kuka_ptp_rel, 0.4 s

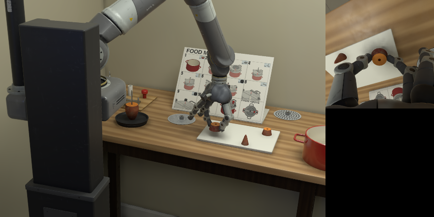R joints 46 49 8 100 -18 36 -102, 488 -352 62, 1 1 -100, 50 86 2, 39, tips 0 -33 176, 30 109 169, 0 29 178, -30 109 170. Torso joints 905. Base. Camera -1211 -611 791, 90 25 -36, 28 -96 2

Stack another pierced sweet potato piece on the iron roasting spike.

PTP_REL {A1 -4.53, A2 -8.63, A3 1.51, A4 7.44, A5 0.10, A6 1.57, A7 3.47}
GRIP(24.7)
SET_index({index_x 0.0, index_y -7.4, index_z 4.3})
SET_ring({ring_x 0.0, ring_y -4.5, ring_z 2.5})
